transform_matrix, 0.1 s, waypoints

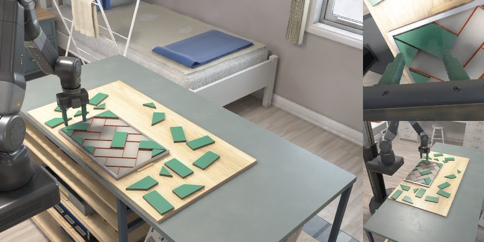R 394 148 74, 0 0 -100, 97 -23 0, 62. Base. Camera -312 -1179 970, 59 62 -52, 73 -68 3
matrix: 0.234 0.972 0.002 0.394 0.972 -0.234 -0.001 0.148 -0.001 0.002 -1.000 0.074; gripper: 0.062
base: 0.000 0.000 0.000

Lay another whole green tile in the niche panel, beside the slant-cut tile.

matrix: 0.574 0.819 -0.003 0.439 0.819 -0.574 0.002 0.265 0.000 -0.004 -1.000 0.074
base: -0.001 0.000 0.000
